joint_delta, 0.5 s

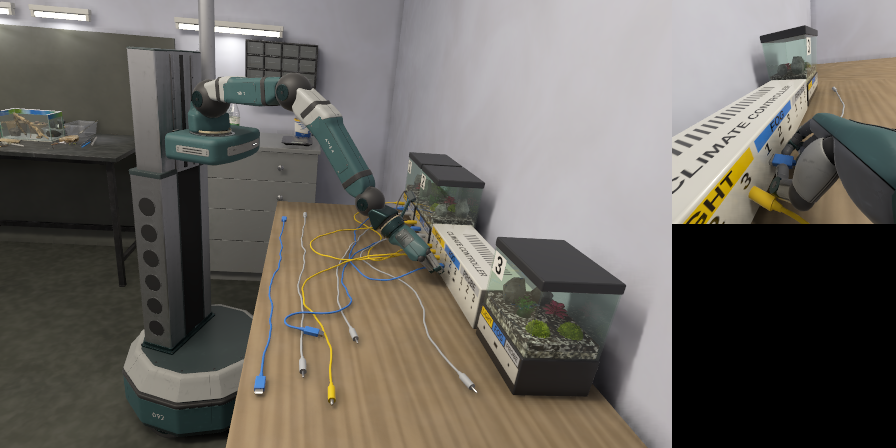R joints 19 75 63 -14 63, 824 -230 29, 67 34 -67, 42 -91 -4, 5, tips 15 33 106, 17 62 111, 7 45 63. Torso joints 659. Base. Camera 831 -1242 491, -25 90 -35, 95 29 8

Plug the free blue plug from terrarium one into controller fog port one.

R507478554468501510t502491501i500503497m500499511 B500500499
